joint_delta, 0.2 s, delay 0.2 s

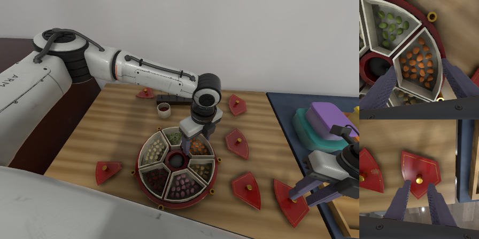R joints 81 75 -92 126 -89 89 59, 297 -306 825, -19 2 -98, -14 -99 0, 34. L joints 90 16 -103 101 88 -78 -46, 400 19 809, 0 0 -100, 76 -65 0, 88. Torso joints 311. Base. Head 14 52. Camera 143 19 1274, 60 15 -78, 25 -97 0

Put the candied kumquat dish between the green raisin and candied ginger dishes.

R500500500499500500500500 L492498493500486507505515 B500500500
